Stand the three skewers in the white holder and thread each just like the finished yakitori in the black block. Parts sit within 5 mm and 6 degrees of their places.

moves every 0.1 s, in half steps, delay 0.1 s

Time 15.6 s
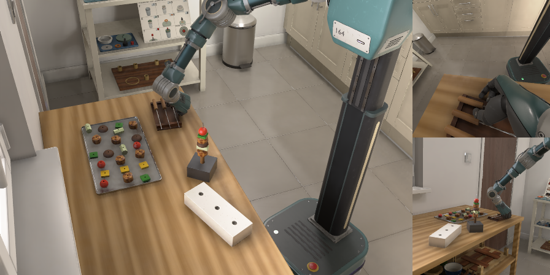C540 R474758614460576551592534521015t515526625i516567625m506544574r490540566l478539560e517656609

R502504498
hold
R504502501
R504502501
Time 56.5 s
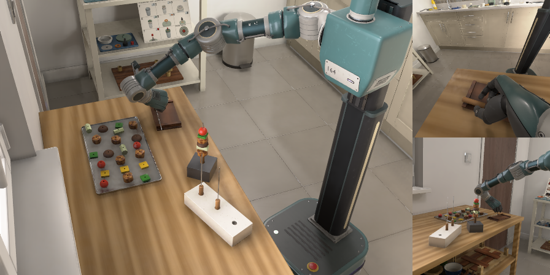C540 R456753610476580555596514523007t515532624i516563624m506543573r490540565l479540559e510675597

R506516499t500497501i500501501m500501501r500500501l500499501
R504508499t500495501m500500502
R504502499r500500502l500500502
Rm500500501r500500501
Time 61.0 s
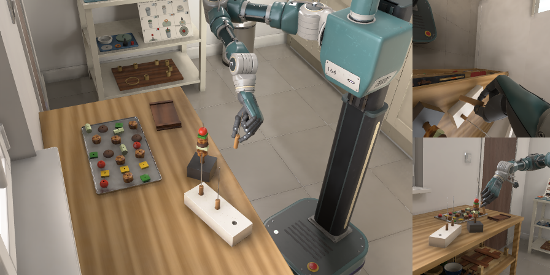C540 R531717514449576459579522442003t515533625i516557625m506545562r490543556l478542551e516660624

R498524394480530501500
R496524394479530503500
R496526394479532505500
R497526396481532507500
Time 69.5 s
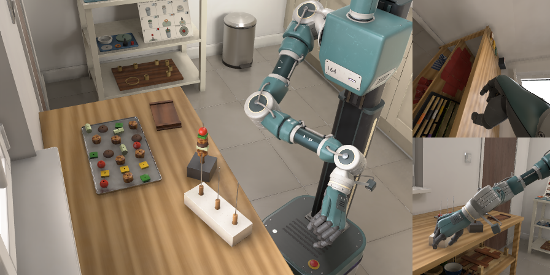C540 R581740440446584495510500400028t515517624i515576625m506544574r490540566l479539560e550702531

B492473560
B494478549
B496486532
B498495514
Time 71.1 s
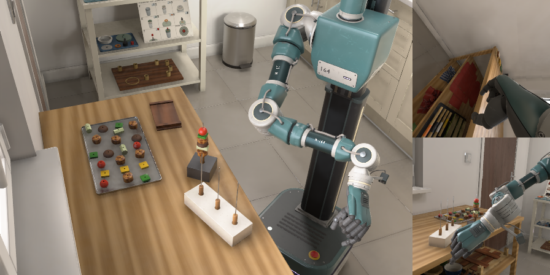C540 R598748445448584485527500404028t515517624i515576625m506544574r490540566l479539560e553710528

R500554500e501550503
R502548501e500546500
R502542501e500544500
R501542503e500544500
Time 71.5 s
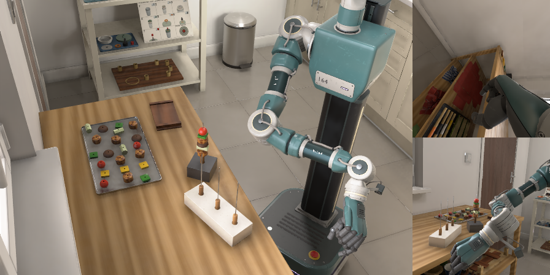C540 R598758445448584485527500404028t515517624i515576625m506544574r490540566l479539560e554717528

R499544502e500544500
R499542502e498542499
R500540500e500542500
R502538501e500542500
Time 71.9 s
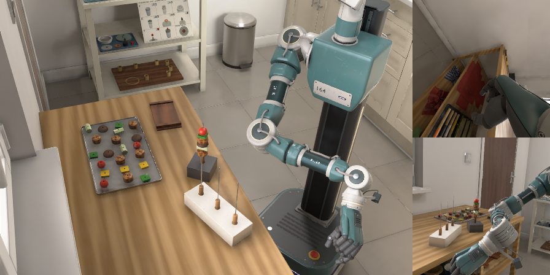C540 R598767445448584485527500404028t515517624i515576625m506544574r490540566l479539560e554727528

R502542501e500542500
R502542501e500542500
R501542503e500542500
R501540503e500542500
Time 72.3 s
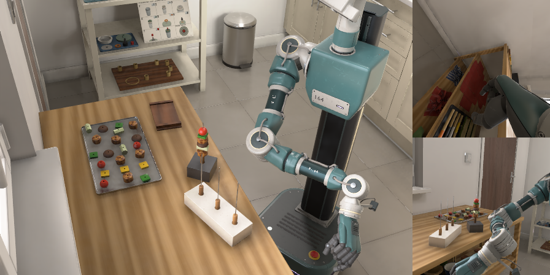C540 R598775445448584485527500404028t515517624i515576625m506544574r490540566l479539560e554735528

R501540503e500542500
R500538500e500542500
R500542500e500542500
R502542501e500542500
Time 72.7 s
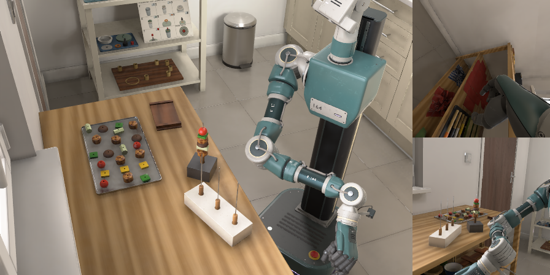C540 R598784445448584485527500404028t515517624i515576625m506544574r490540566l479539560e554744528

R501538503e498540499
R501528503e497536497
R500518500e497526497
hold
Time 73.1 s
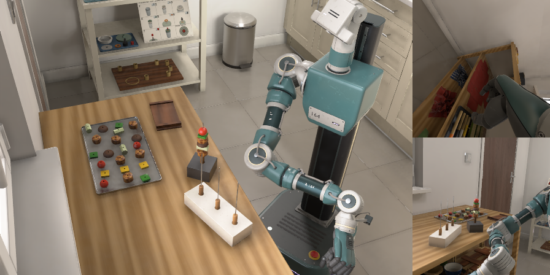C540 R598791445448584485527500404028t515517624i515576625m506544574r490540566l479539560e553752528

hold
hold
hold
hold
E499497
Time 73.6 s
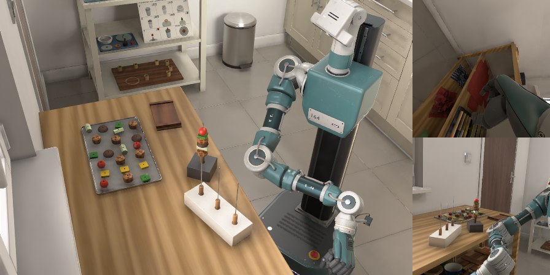C540 R598791445448584485527500404028t515517624i515576625m506544574r490540566l479539560e553754528

E494479
E487450
E480422
E478411
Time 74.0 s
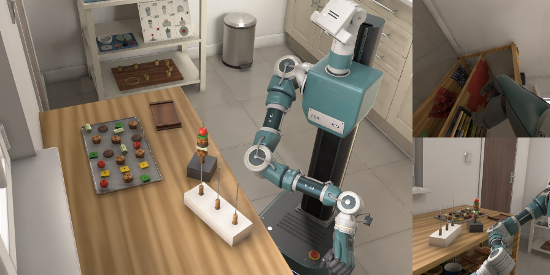C540 R598792445448584485527500404028t515517624i515576625m506544574r490540566l479539560e553754528

E481424
hold
hold
hold
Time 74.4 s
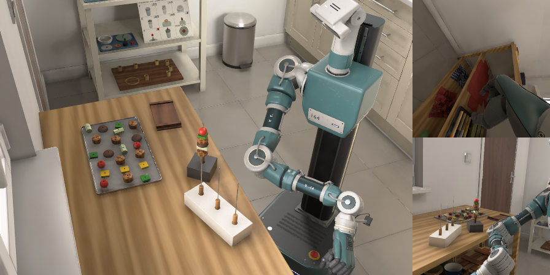C540 R598792445448584485527500404028t515517624i515576625m506544574r490540566l479539560e553754528

hold
hold
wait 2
R502486501501496498500
R503470499504492495500e482474490
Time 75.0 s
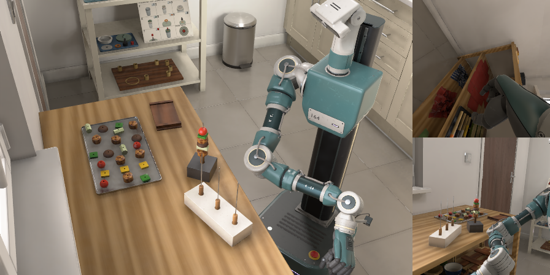C540 R598792445448584485527500404028t515517624i515576625m506544574r490540566l479539560e553754528

R504446495508488490500e468442477
R505428491511482485500e460416470
R508408490516478482500e456396468
R508398488518476483500e460380470
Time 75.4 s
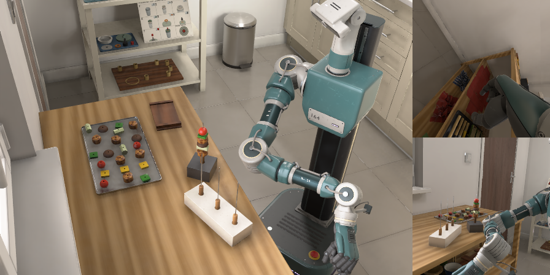C540 R600780443457589485537503407028t515517624i515576625m506544574r490540566l479539560e548744524

R508394488520474484500e469372473
R508394488520476484500e479370480
R506392489515482486500e487374489
R504392495509490491500
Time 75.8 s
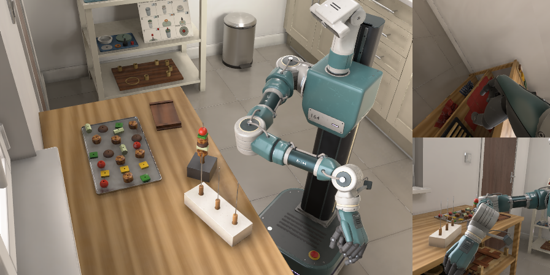C540 R602757441469595491553509416028t515517624i515576625m506544574r490540566l479539560e541718518

R499390502501500498500e499394502
R497390508494510506500e506376508
R492384510485518512500e510380514
R494388513484522516500e516404516
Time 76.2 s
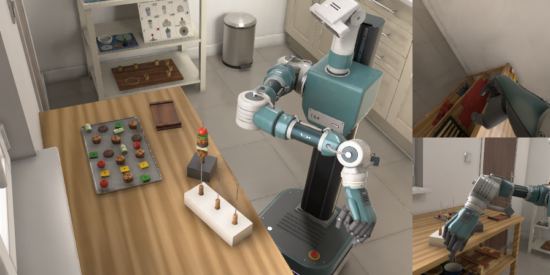C540 R602734441469594490551508415028t515517624i515576625m506544574r490540566l479539560e541694519

R490388511484524518500e527396522
R492388512484524518500e534398524
R492396512486522516500e535418522
R494410511487520515500
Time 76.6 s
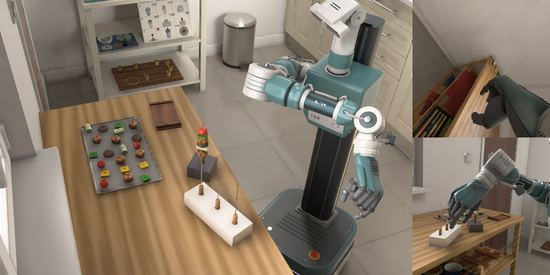C540 R600711444456589486536503407028t515517624i515576625m506544574r490540566l479539560e546672523

R496434507492514512500
R499456504495510509500
R499478502
hold
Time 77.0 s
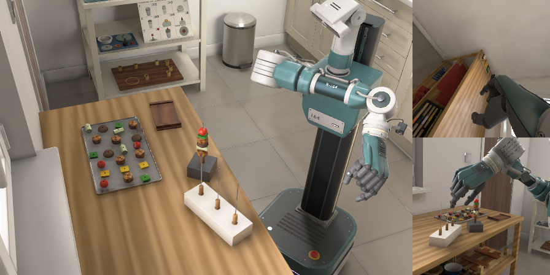C540 R598698445448584486527500404028t515517624i515576625m506544574r490540566l479539560e551663526

hold
hold
R495498503
R482496504498502499500
R462492506499506497500e474494515
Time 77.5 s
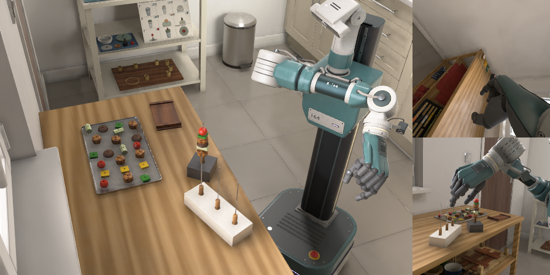C540 R598698445448584486527500404028t515517624i515576625m506544574r490540566l479539560e552663526

R442488510501508496500e462492525
R425484517503510492500e449492533
R406482523501512492500e437494544
R391480531501516490500e429494554
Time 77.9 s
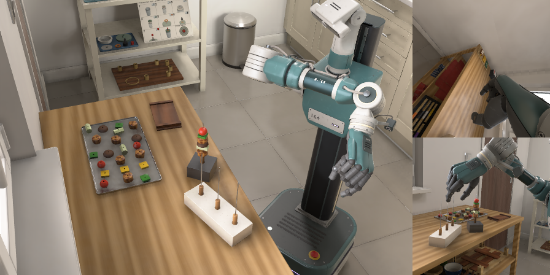C540 R587696447450586488522500402028t515517624i515576625m506544574r490540566l479539560e544661530

R382482538502516488500e424496563
R376484549503518486500e421500573
R373490559501518484500e420504583
R374494568501520484500e423510590
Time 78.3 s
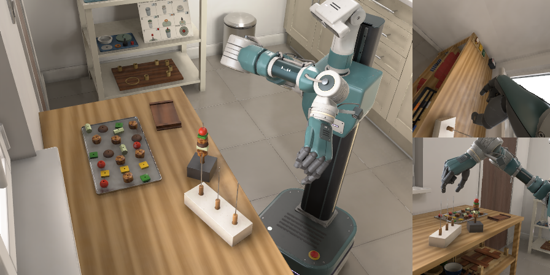C540 R560692456458591495509499400028t515517624i515576625m506544574r490540566l479539560e524660548

R378496573501520484500e428514594
R387502578502518482500e436518597
R399506580500518481500e444522599
R409510582500518481500e452526598
